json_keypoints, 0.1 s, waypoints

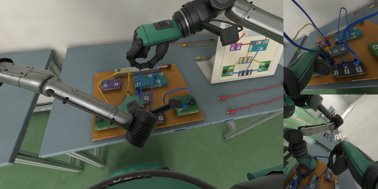R 369 -61 1088, 0 38 -92, 0 92 38, 0, tips 18 39 107, 19 52 108, 6 45 62, -10 43 56, -22 41 51. L 338 -60 887, 12 -17 -98, -96 -25 -8, 3, tips 15 -35 124, 24 -52 126, 5 -55 125, -10 -43 56, -22 -42 51. Base. Head -11 49. Camera 116 -16 1318, 57 -13 -81, -20 -98 2
{"right": {"points": [369.6, -106.9, 1199.0, 369.4, -70.2, 1084.3, 369.4, -51.7, 1092.0], "thumb": [17.5, 39.2, 107.1], "index": [19.0, 52.2, 108.4], "middle": [6.3, 45.0, 62.3], "ring": [-10.1, 43.5, 55.7], "little": [-21.9, 41.4, 50.8]}, "left": {"points": [322.9, -38.8, 1004.2, 326.6, -62.5, 886.0, 349.2, -56.5, 887.9], "thumb": [15.0, -35.0, 124.2], "index": [24.0, -52.2, 125.6], "middle": [5.0, -54.7, 125.2], "ring": [-9.9, -42.9, 56.2], "little": [-21.8, -41.8, 51.1]}, "base": [0.0, 0.0, 0.000], "head": [-0.199, 0.852]}

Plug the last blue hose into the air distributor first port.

{"right": {"points": [369.8, -107.1, 1194.3, 369.6, -70.4, 1079.6, 369.7, -51.9, 1087.3], "thumb": [18.2, 46.4, 103.2], "index": [20.0, 45.7, 104.5], "middle": [6.3, 45.0, 62.7], "ring": [-10.2, 43.7, 55.5], "little": [-21.1, 40.6, 51.5]}, "left": {"points": [325.2, -37.0, 1001.0, 329.1, -61.6, 883.2, 348.4, -56.5, 884.4], "thumb": [17.4, -50.8, 119.0], "index": [21.5, -43.3, 122.1], "middle": [5.6, -46.8, 121.0], "ring": [-10.2, -42.3, 55.9], "little": [-21.5, -41.8, 51.0]}, "base": [-0.3, 0.0, 0.001]}
